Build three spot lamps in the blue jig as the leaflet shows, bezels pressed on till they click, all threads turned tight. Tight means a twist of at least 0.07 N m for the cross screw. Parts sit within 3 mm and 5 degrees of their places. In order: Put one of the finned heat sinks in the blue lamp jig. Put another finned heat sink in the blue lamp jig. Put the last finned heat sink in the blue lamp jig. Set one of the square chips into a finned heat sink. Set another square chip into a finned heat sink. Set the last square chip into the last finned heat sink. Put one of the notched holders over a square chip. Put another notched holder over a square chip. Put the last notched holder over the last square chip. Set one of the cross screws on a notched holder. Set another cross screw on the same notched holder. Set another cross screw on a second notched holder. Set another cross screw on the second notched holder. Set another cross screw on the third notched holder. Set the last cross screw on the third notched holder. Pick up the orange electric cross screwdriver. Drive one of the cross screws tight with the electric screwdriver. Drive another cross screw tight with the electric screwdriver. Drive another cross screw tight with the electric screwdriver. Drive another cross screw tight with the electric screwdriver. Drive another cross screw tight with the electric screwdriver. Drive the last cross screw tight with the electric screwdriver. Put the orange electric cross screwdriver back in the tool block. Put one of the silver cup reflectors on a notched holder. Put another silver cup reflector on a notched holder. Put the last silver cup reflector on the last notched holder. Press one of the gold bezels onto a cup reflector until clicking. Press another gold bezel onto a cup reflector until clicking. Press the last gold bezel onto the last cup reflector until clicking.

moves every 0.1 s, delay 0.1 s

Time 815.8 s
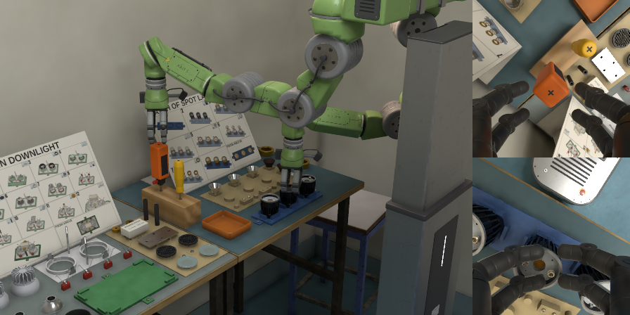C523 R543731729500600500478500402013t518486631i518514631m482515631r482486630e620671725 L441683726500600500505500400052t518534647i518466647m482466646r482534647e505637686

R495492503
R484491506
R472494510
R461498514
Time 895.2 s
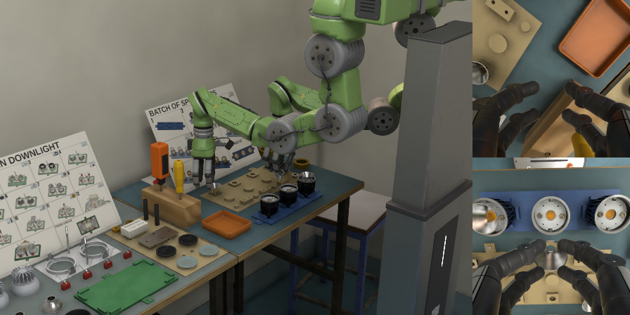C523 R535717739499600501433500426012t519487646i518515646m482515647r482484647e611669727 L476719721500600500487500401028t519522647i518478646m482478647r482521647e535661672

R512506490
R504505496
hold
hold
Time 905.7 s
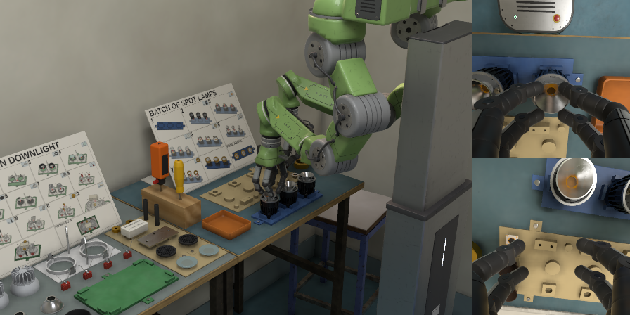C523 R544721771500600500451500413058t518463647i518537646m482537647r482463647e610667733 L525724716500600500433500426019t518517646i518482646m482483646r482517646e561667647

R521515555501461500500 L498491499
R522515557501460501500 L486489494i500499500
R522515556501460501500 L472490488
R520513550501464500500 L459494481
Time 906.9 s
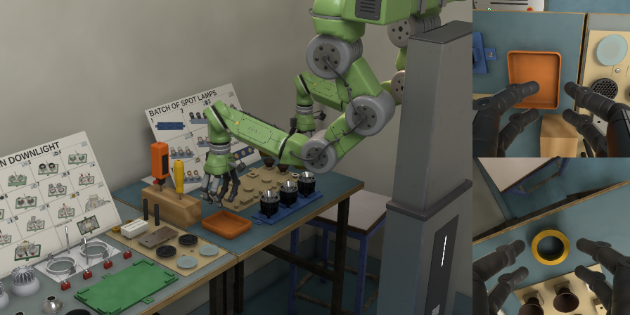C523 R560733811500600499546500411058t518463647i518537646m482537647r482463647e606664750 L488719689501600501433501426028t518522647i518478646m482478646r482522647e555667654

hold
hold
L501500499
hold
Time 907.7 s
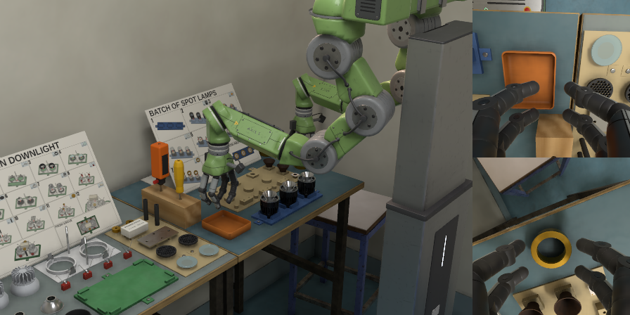C523 R560736812500600500546499411058t518463647i518537646m482537647r482463647e606665751 L487719689500600500433500426028t518522647i518478646m482478646r482522647e555667654

R501516499
R500509499
R501504499
R501501499
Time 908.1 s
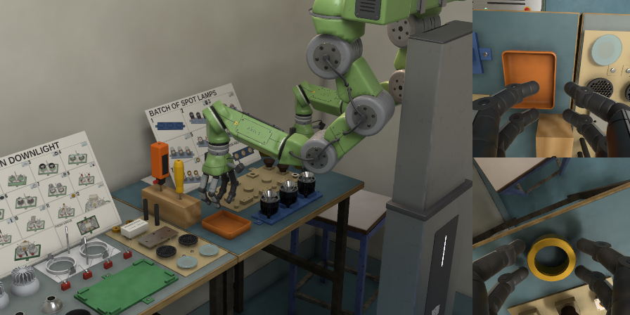C523 R560742812500600499546499411058t518463647i518537646m482537647r482463647e605666751 L487719689500600500433500426028t518522647i518478646m482478646r482522647e555667654

hold
hold
Rt500506500i500495500m500494500r500506500
Rt500511500i500489500m500489500r500511500
Rt500512500i500488500m500488500r500512500
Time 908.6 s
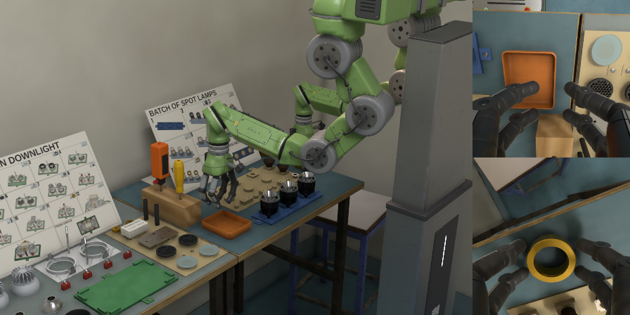C523 R560742812500600499546500411054t518465647i518535646m482535647r482465647e605666751 L487719689500600500433500426028t518522647i518478646m482478646r482522647e555667654

Rt500502500i500498500m500498500r500502500
Rt500508498i500489498m500488497r500512497
Rt500516494i500477493m500476492r500523492
Rt500522492i500470489m500469488r500530488
Rt500520493m500470489r500529489
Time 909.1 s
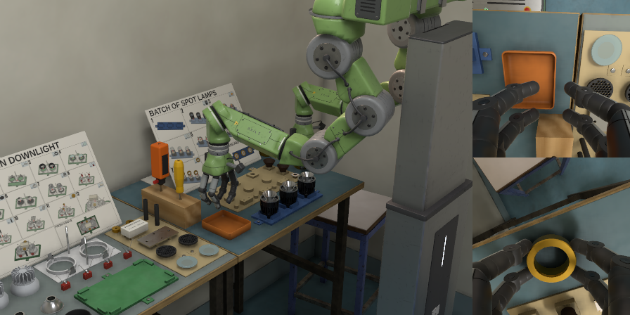C523 R560742812500600499546500411042t519471647i518529647m482529647r482471646e605666751 L487719689500600500433500426028t518522647i518478646m482478646r482522647e555667654

R501496499r500528490
R501490499
R499479494
R495468485500502500500
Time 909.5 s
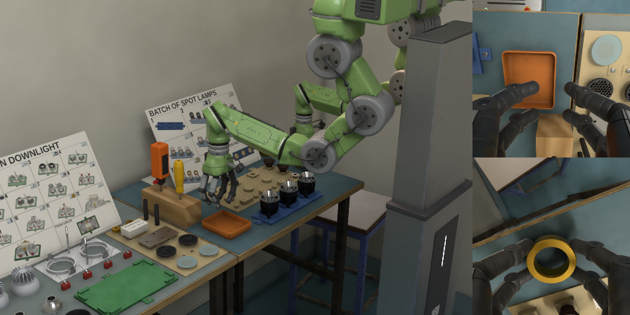C523 R560741811500600500546500411040t519473646i518528646m482529646r482472646e606666751 L487719689500600500433500426028t518522647i518478646m482478646r482522647e555667654

R492465473500504500500
R488470460500505500500
R484477450500506500500
R482484446499506499500
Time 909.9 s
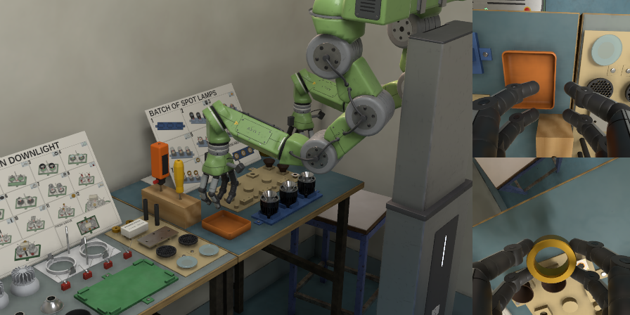C523 R556727801499600501542501409040t519473646i518528646m482529646r482472646e608664743 L487719689500600500433500426028t518522647i518478646m482478646r482522647e555667654

R482489444499507499500
R482492442499507500500
R482493441499507500500
R482493441498507500500
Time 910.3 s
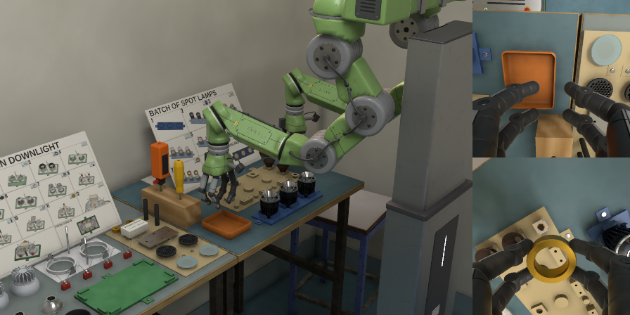C523 R547722777500600501533501405040t519473646i518528646m482529646r482472646e612664734 L487719689500600500433500426028t518522647i518478646m482478646r482522647e555667654

R482493441498508500500
R482493441499508500500e497499492
R481492441499507501500e493497492 Le499503501
R481492442499507501500
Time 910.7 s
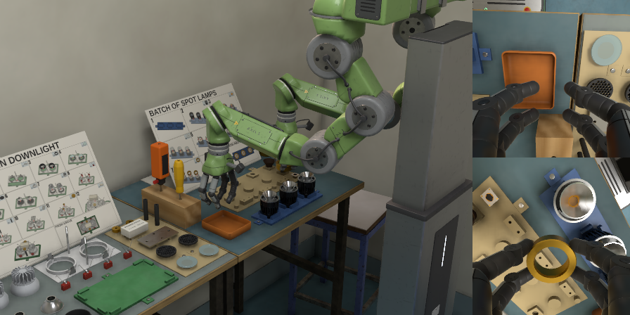C523 R539719752501600501521501402040t519473646i518528646m482529646r482472646e612665729 L487719689500600500433500426028t518522647i518478646m482478646r482522647e555667654

R482493443499507500500
R482493443499507500500
R485499450499506500500
R488506460498505501500
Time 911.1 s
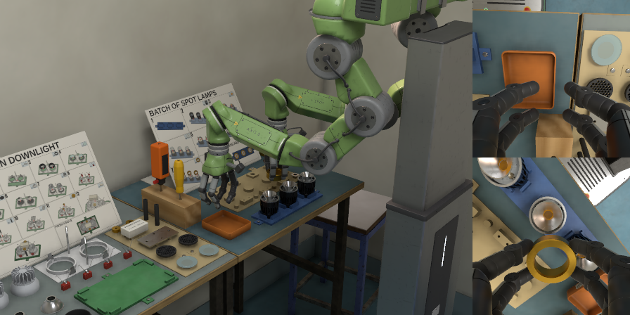C523 R529716727501600501511501401040t519473646i518528646m482529646r482472646e605664725 L487719689500600500433500426028t518522647i518478646m482478646r482522647e555668654

R493510474498503501500
R498510488
R500507497
R501503500
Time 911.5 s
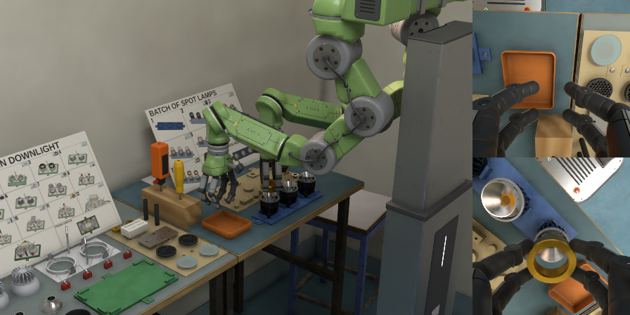C523 R525719716500600500506500400040t519473646i518528646m482529646r482472646e601666723 L487719688500600500433500426028t518522647i518478646m482478646r482522647e555668654

hold
hold
R502501499
R501503500
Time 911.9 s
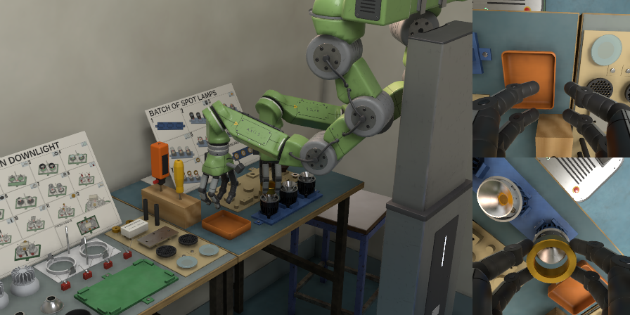C523 R525720716500600500506500400040t519473646i518528646m482529646r482472646e601666723 L487719689500600500433500426028t518522647i518478646m482478646r482522647e555668654

R501504500
R501503500t499518494i501472489m501470489r501528490
Ri501472489m501470489r501528490
Ri501472490m501470489r501528490
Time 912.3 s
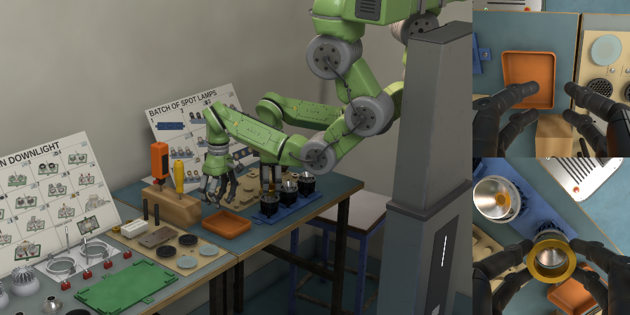C523 R525722715500600500506500400040t519473646i518528646m482529646r482472646e602667723 L487719689500600500433500426028t518522647i518478646m482478646r482522647e555668654

Ri501472490m501471489r501528490
Ri501472490m501471489r501528490
Ri501472490m501471489r502528490
Ri502472490m502471489r502528490
Ri502472490m502471489r502528490
R502500501i502472490m502471489r502528490
Ri502472490m502471490r502528491
R502502500i502472490m502471490r502528491
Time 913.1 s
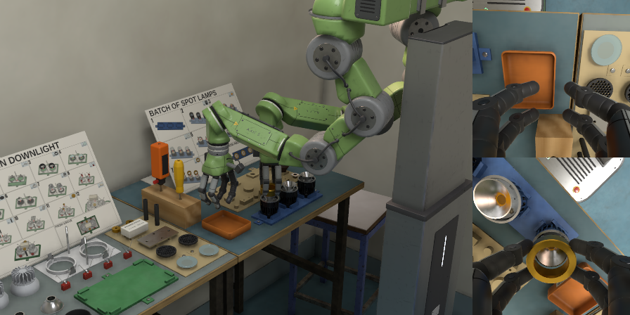C523 R525722716500600500506500400040t519473646i518528646m482529646r482472646e602667723 L487719689500600500433500426028t518522647i518478646m482478646r482522647e555668654

R501504500i502472490m502471489r502528490
R501507500i502472490m502471490r502529490
R502510500i502472490m502471490r502529490
R502512500i502472490m502471490r502529490
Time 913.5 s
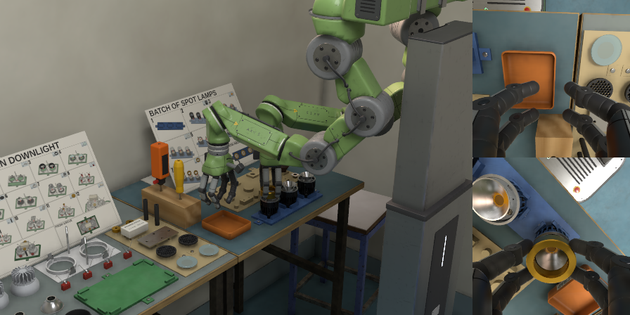C523 R525725716500600500506500400040t519473646i518528646m482529646r482471646e602668723 L487719689500600500433500426028t518522647i518478646m482478646r482522647e555668654

R501512500i502472490m502471490r502529490
R501509500i502472490m502471490r502529490
R502511500i502473490m502471490r502528490
hold
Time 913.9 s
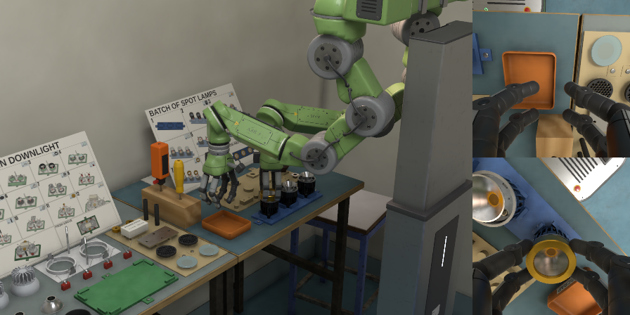C523 R525727716499600500506500400040t519472646i518528645m482528646r482471646e602669723 L487719688500600500433500426028t518522647i518478646m482478646r482522647e555668654

R502511501
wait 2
R502507501t499510498i500486497m500485497r500515497
R502504501t500499500i500499500m500499500r500501500
R502502501i500501500m500501500r500499500
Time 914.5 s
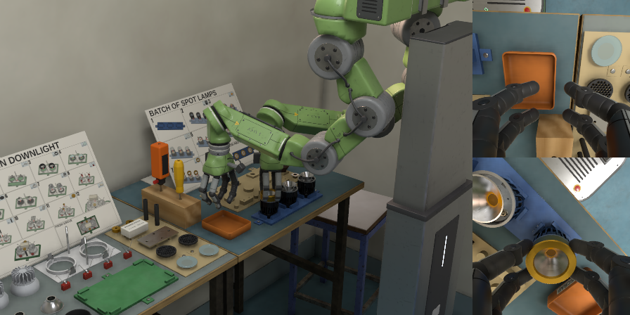C523 R525727716499600500506500400040t519472646i518528645m482529646r482471646e602669723 L487719688500600500433500426028t518522647i518478646m482478646r482522647e555668654

R502500500t500498500i500501500m500501500r500499500
R501495500t500498500i500501500m500501500r500499500
R501488501t500498500i500502500m500502500r500498500
R502479503t499493500i500506500m500506500r500494500
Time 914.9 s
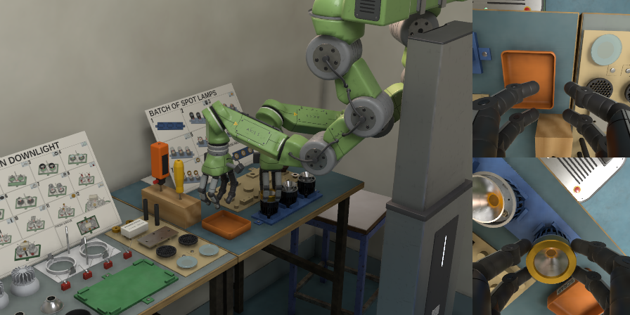C523 R525727716500600500506500400045t520470646i518531645m482531646r482469646e602669723 L487719689500600500433500426028t518522647i518478646m482478646r482522647e555668654

R503472507500499500500i500507501
R503471518500498501500i500505501
R503472530500497501500i500502501 L502500501
R504477541500496501500 L505499505
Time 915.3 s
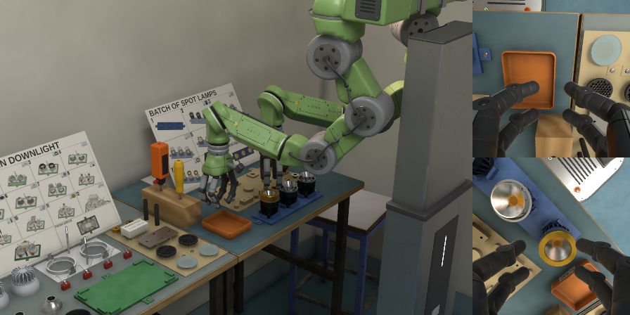C523 R526716720499600500508500400058t519463646i518537646m482536646r482464646e603665724 L487719688500600500433500426028t518522647i518478646m482478646r482522647e555668654

R505481548500495502500 L510499510
R505484553500495502500e504489511 L519499521e503500499
R505485556501494502500e500493507 L527499530e506498498
R506486556501494502500 L529500532
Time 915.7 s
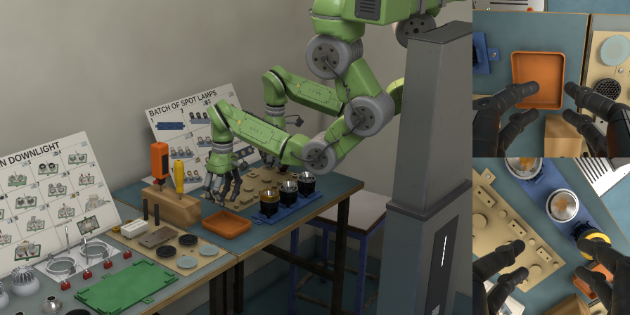C523 R528707740496600499515499401058t519463646i518537647m482537646r482463646e605661729 L491719693500600500433500426028t518522647i518478646m482478646r482522647e556668653

R506486556500494502500 L527500529
R505485557500494503500 L519500520
R505485557500495503500 L510500511
R505485556500495502500 L504499504
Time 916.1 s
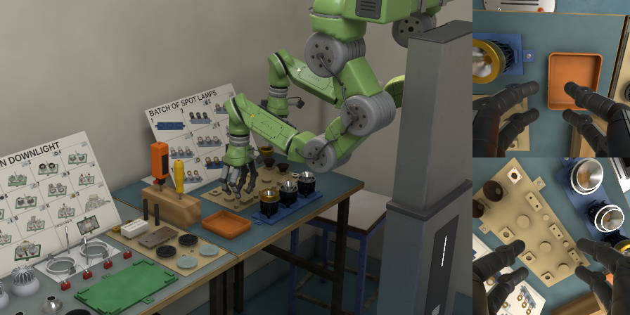C523 R530701765492600497524499403058t519463646i518537647m482537646r482463646e603658735 L502719705499600500433499426028t518522647i518478646m482478646r482522647e558667653

R504485556500494503500 L502499501
R505485556501494503500
R506485556501495502500
R505485556500495503500
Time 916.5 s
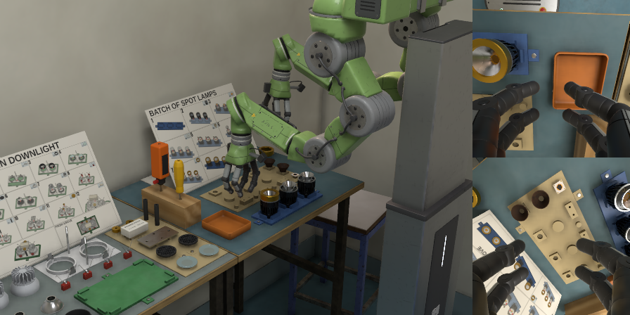C523 R533695790488599495532499405058t519463646i518537647m482537646r482463646e599653746 L503719706500600500433500426028t518522647i518478646m482478646r482522647e558666653

R505485556500494503500
R505485556500494503500
R505485555500495503500
R504486549500496502500
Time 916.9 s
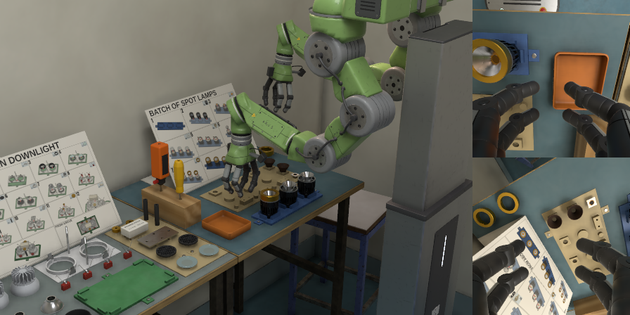C523 R535688814485599492541499409058t519463646i518537647m482537646r482463646e594644762 L503719707500600500433500426028t518522647i518478646m482478646r482522647e558666653

R503488540500496502500
R503492526501497502500
R502495513
R500497504
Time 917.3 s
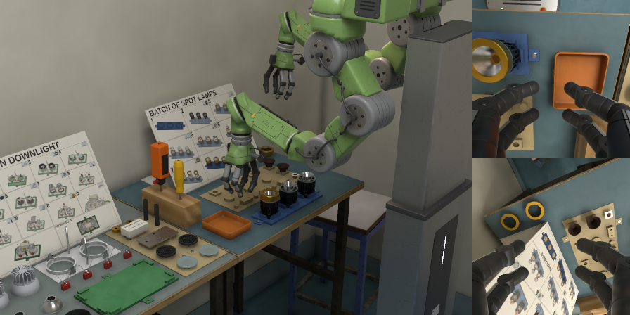C523 R537684832483598490546499411058t519463646i518537647m482537646r482463646e591636775 L503719707500600500433500426028t518522647i518478646m482478646r482522647e558666653

R500498500
hold
L500500499
hold
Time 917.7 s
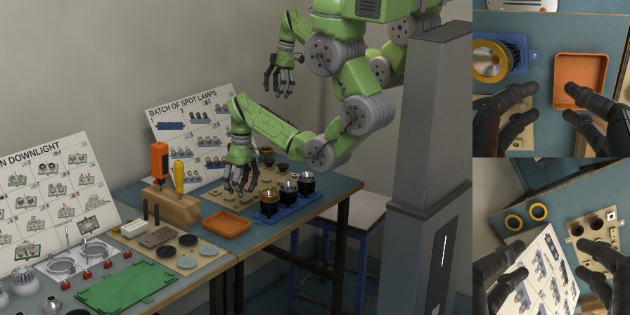C523 R537683834482598491546500411058t519463646i518537647m482537646r482463646e591636776 L503719706500600500433500426028t518522647i518478646m482478646r482522647e558666653

hold
R500500498
hold
R500499498
hold
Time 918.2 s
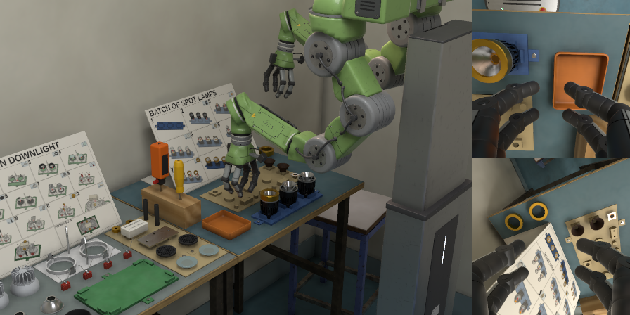C523 R537683834482598491546500411058t519463646i518537647m482537646r482463646e591636776 L503719706500600500433500426028t518522647i518478646m482478646r482522647e558666653

hold
hold
B503500500
B512500500
B523500500
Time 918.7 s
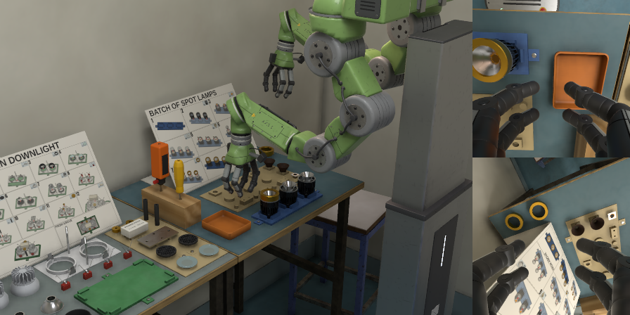C523 R537683834482598491546501411058t519463646i518537647m482537646r482463646e590636776 L503719707500600500433500426028t518522647i518478646m482478646r482522647e558666653

B534500501
B541500501
B545500501
B544500500
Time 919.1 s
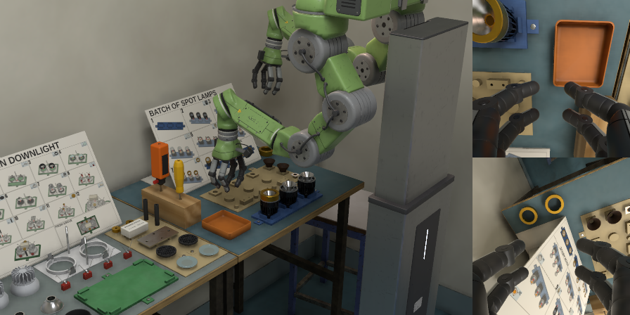C523 R525683844482598491546501411058t519463646i518537647m482537646r482463646e580636785 L491719717500600500433500426028t518522647i518478646m482478646r482522647e548667662

B539500500
B531500500
B520500501
hold
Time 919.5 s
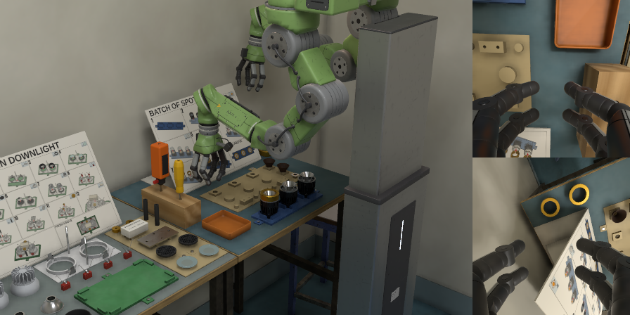C523 R512684856483598491546500411058t519463646i518537647m482537646r482463646e568636797 L478719728500600500433500426028t518522647i518478646m482478646r482522647e535666673

hold
hold
hold
hold
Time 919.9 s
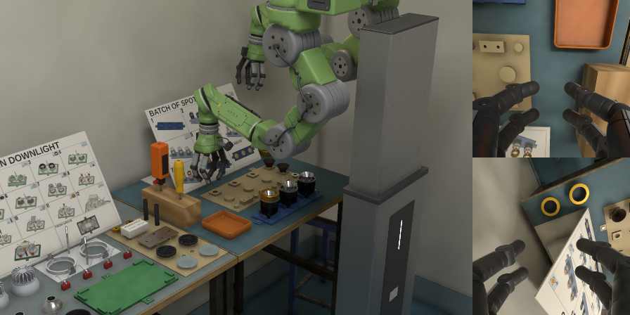C523 R513683855482598492546501411058t519463646i518537647m482537646r482463646e566636798 L479718727500600500433500426028t518522647i518478646m482478646r482522647e534666674

hold
hold
hold
hold
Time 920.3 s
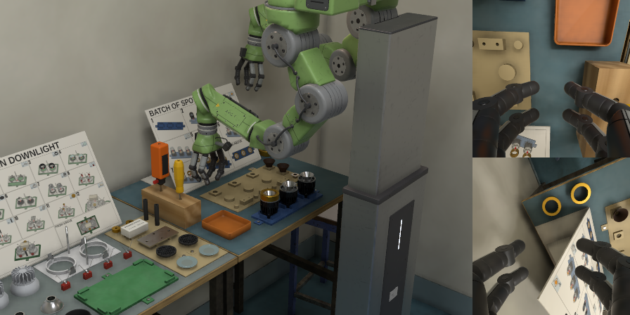C523 R511684856483598491546500411058t519463646i518537647m482537646r482463646e566636798 L478719729500600500433500426028t518522647i518478646m482478646r482522647e533666675

hold
R502504499
R502513501500499500500
R503525502499498500500
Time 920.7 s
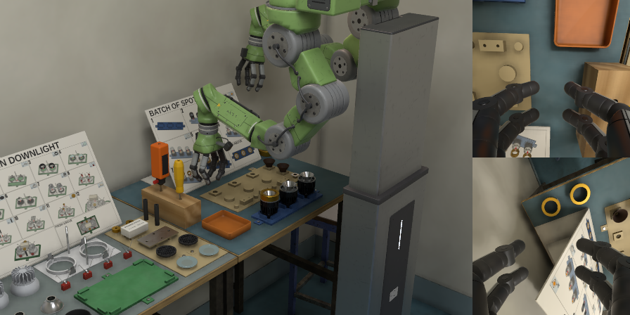C523 R512685855482598491547501412058t519463646i518537647m482537646r482463646e566636798 L479719728500600500433500426028t518522647i518478646m482478646r482522647e534666674

R505534503500498500500
R505539502500498500500
R503541501
R501542500501498501500
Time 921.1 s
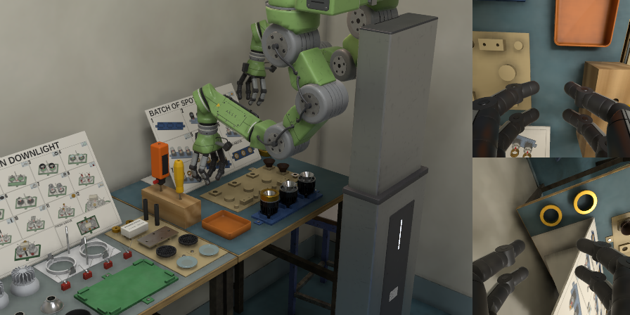C523 R514701857483598489549499413058t519463646i518537647m482537646r482463646e567642799 L478719728500600500433500426028t518522647i518478646m482478646r482522647e534666675

R500542500501497501500
R499543500501497500500
R499542499
R499539496501502501500
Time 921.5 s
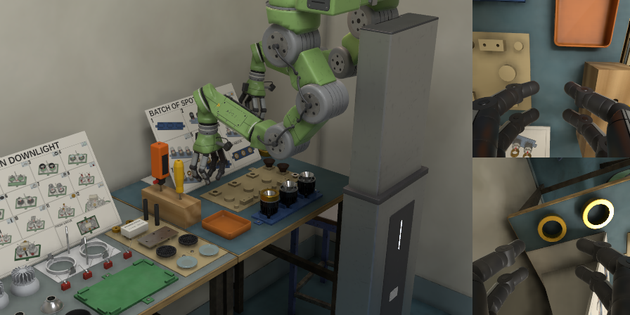C523 R514720857484598489553499415058t519463646i518537647m482537646r482463646e566648800 L479719728500600500433500426028t518522647i518478646m482478646r482522647e534666675

R498533495501505501500
R498522495501506500500
R499511496501504500500
R500504498501502501500
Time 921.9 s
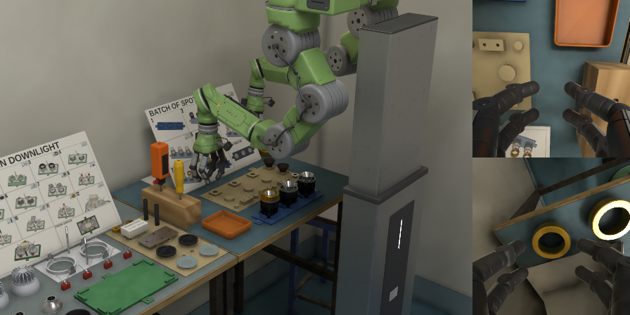C523 R513732856483598490547499412058t519463646i518537647m482537646r482463646e565652800 L479719728500600500433500426028t518522647i518478646m482478646r482522647e534666675

hold
hold
R500499499500500500500
hold
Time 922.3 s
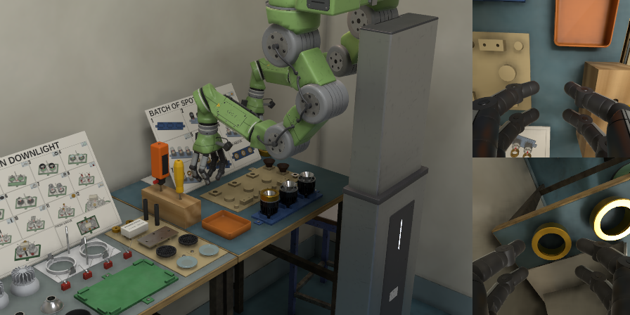C523 R513733856482598491546500411058t519463646i518537647m482537646r482463646e566653799 L479719728500600500433500426028t518522647i518478646m482478646r482522647e534666675

hold
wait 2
R501498499
hold
hold
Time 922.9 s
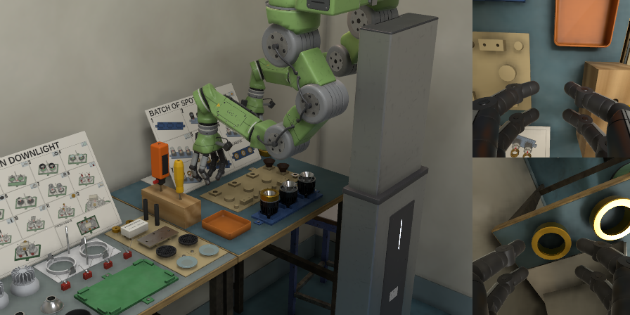C523 R512733856482598491546500411058t519463646i518537647m482537646r482463646e565652799 L479719728500600500433500426028t518522647i518478646m482478646r482522647e534666675

hold
R501504499
R501510499
R501515498
R501518499
